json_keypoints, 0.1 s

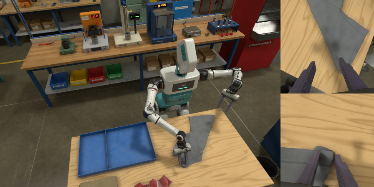R 671 -190 21, 43 1 -90, 1 -100 -1, 39. L 378 284 202, 17 -30 -94, -87 -50 0, 60. Base. Camera 1160 -601 1386, -70 14 -70, 24 97 -4
{"right": {"points": [619.8, -191.5, 129.4, 670.8, -160.5, 21.2, 671.1, -219.4, 20.5]}, "left": {"points": [356.7, 319.0, 314.5, 343.0, 263.4, 201.6, 412.5, 303.6, 201.9]}, "base": [0.0, 0.0, 0.000]}

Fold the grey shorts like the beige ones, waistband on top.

{"right": {"points": [620.0, -192.4, 126.6, 670.8, -164.8, 18.0, 671.1, -218.7, 17.8]}, "left": {"points": [357.2, 318.9, 314.4, 343.4, 263.3, 201.5, 412.8, 303.5, 201.8]}, "base": [-0.1, 0.0, 0.000]}
